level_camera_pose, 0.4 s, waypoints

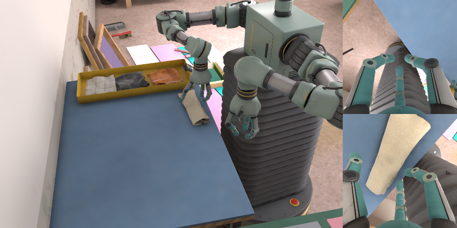R 82 904 1253, 0 100 0, 97 0 25, 74, tips 0 -93 142, 18 10 146, -18 11 147. L 196 770 862, 0 100 0, -100 0 -7, 27, tips 0 21 146, 18 -11 147, -19 -11 147. Base. Camera 961, -3 62 78, 100 5 0
R520726563500600500597500525074t500500500i500500500m500500500 L549693465500600500400500493027t500500500i500500500m500500500 B500500500

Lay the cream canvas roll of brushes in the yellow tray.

R520736563500600500597500525074t500499500m501499500
